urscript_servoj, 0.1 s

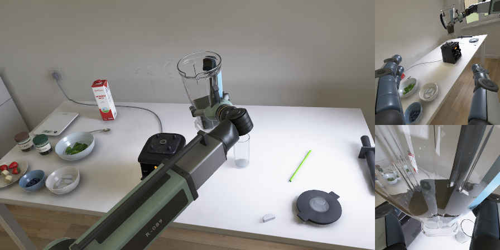R joints 77 99 100 70 -70 11, 400 -713 355, 95 -17 -26, -15 -98 9, 84, tips 0 -51 145, 12 53 147, -12 48 147. L joints 11 92 140 86 -103 -21, 592 35 340, -3 -100 -7, -93 5 -37, 126, tips 0 75 145, 12 -74 147, -12 -74 147. Torso joints 587. Camera -348 -265 881, 74 -36 -57, -51 -85 -12
servoj([1.3386, 1.7336, 0.100, 1.2229, -1.2245, 0.1840]) # right
rq_move(84) # right
set_thumb([0.000, -0.051, 0.145]) # right
set_index([0.012, 0.053, 0.147]) # right
set_middle([-0.012, 0.048, 0.147]) # right
servoj([0.1983, 1.6080, 0.140, 1.5073, -1.7977, -0.3611]) # left
rq_move(0) # left
set_thumb([0.000, 0.075, 0.145]) # left
set_index([0.012, -0.074, 0.147]) # left
set_middle([-0.012, -0.074, 0.147]) # left
set_torso([0.587])

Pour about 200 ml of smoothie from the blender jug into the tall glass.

servoj([1.3462, 1.7141, 0.077, 1.1793, -0.9915, 0.2106]) # right
rq_move(114) # right
set_thumb([0.000, -0.025, 0.143]) # right
set_index([0.012, 0.031, 0.146]) # right
set_middle([-0.012, 0.027, 0.145]) # right
servoj([0.1991, 1.6073, 0.139, 1.5076, -1.7984, -0.3621]) # left
